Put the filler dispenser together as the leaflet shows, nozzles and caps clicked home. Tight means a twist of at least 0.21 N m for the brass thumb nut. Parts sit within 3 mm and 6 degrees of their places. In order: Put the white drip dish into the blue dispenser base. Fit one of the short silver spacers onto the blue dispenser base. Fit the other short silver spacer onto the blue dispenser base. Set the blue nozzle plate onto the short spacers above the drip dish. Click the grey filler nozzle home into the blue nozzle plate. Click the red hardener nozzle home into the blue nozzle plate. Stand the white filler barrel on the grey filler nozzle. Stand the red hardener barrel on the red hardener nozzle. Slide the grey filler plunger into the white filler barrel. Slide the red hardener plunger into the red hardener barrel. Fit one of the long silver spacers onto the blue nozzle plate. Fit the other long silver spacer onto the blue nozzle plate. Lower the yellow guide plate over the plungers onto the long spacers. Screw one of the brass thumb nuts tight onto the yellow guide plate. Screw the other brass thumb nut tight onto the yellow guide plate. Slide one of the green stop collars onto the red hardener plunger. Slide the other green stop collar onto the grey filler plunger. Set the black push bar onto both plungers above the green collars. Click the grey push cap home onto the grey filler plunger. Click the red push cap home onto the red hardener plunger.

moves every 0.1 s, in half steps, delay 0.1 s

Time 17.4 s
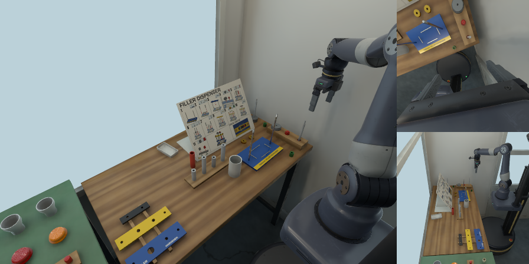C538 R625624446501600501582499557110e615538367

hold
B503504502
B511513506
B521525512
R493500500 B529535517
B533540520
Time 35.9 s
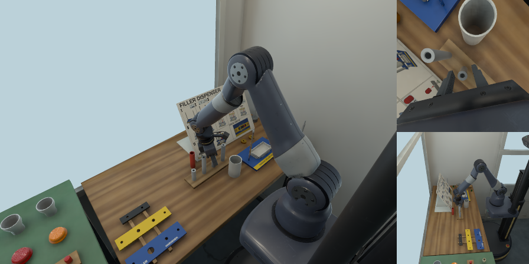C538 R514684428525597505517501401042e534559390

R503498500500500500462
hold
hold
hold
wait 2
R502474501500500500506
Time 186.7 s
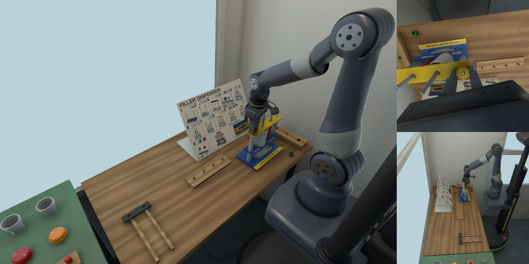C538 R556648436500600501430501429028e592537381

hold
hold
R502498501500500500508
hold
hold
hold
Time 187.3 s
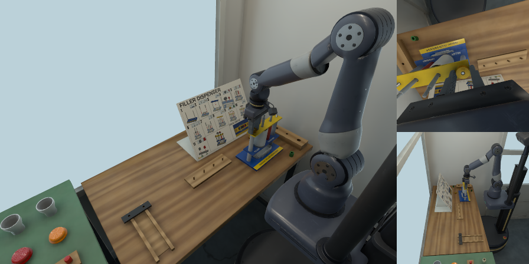C538 R556648436500600501428500430036e592537381

R500498500500476500500
R500498500500434500500
R500500500500404500500
R503500500500398500500
R503500500500396500500
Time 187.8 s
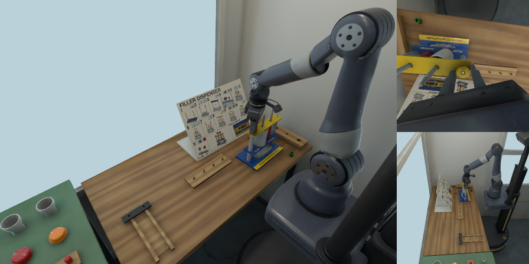C538 R556648436500600501464501407036e592537381

R500500500500396500500
R500500500500398500500
R500500500500396500500
R503498500500394500500
R503498500500394500500
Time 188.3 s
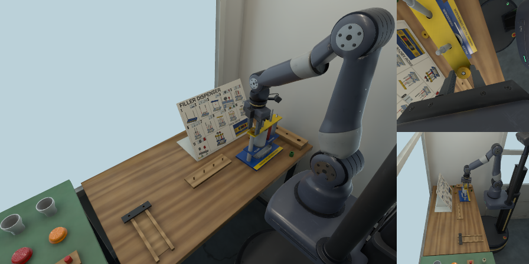C538 R556648436500600501557501418036e592537381

R500500500500398500500
R500500500500398500500
R500500500500396500500
R503500500500396500500
R503500500500396500500
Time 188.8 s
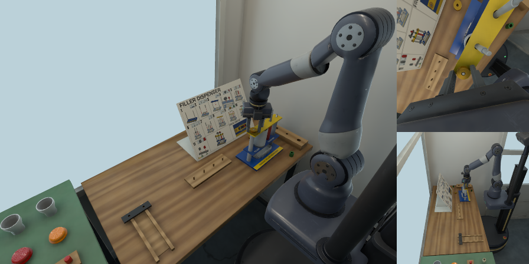C538 R556648436500600501600500502036e592537381

R500498500500396500500
R500498500501396498500
R500500500501398498500
R501500498500398500500
R502500501500396500500
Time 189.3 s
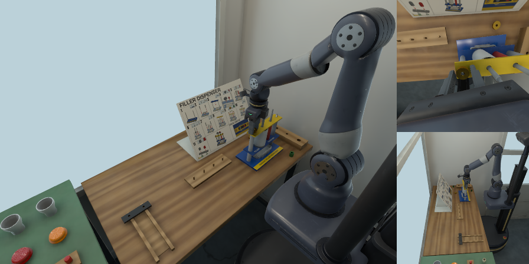C538 R556648436500600501554499584036e592537381

R502498501500396500500
R500498500500396500500
R501500498500398500500
R503500500501396498500
R502500501501396498500
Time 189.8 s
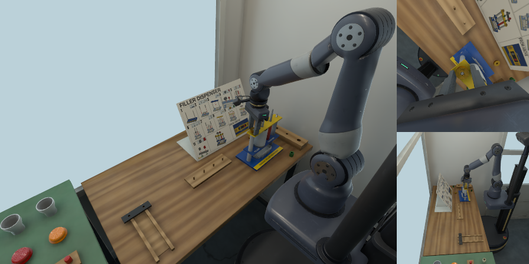C538 R556648436499600501460499592036e592537381

R500500500500396500500
R500500500500396500500
R501498498500398500500
R501498498500396500500
R502500501500396500500
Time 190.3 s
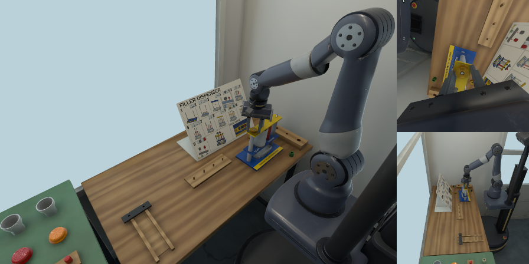C538 R556648436500600501400500509036e592537381

R502500501500418500500
R500500500500462500500
hold
hold
R503498500500500500489
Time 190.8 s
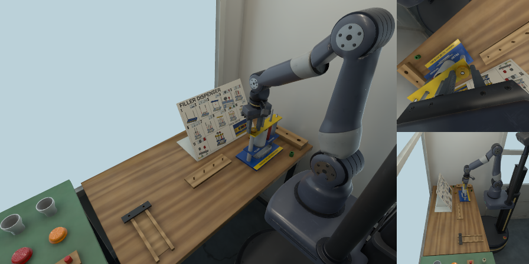C538 R556648436500600501407500462036e592537381

hold
hold
hold
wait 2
R500500500500544500500
R500500500500588500500
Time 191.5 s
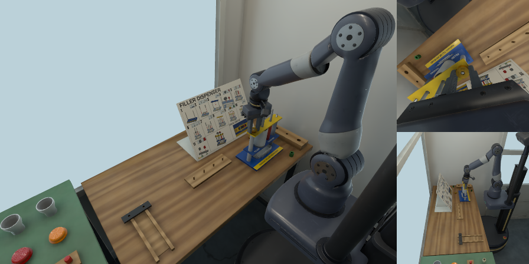C538 R556648436500600501406500466029e592537381

R500500500500602500500
R500500500500604500500
R500500500500604500500
R500500500500604500500
R500500500500604500500
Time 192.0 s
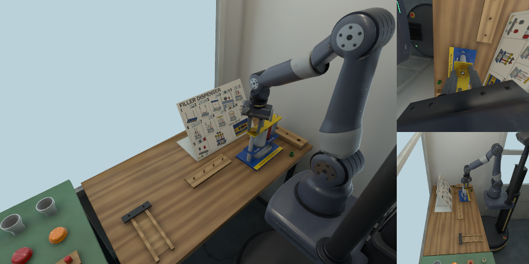C538 R556648436500600501418500558029e592537381

R499500502502606501500
R499500502502604501500
R499500502502604501500
R499498502500602503500
R498498503500604503500
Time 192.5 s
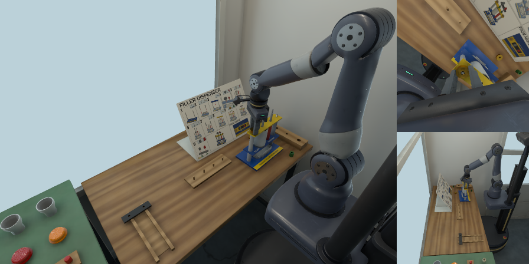C538 R556648436500600501503499600029e592537381

R498498503500604500500
R498498503500604500500
R500498503502604501500
R500498503502606501500
R500498503502604501500
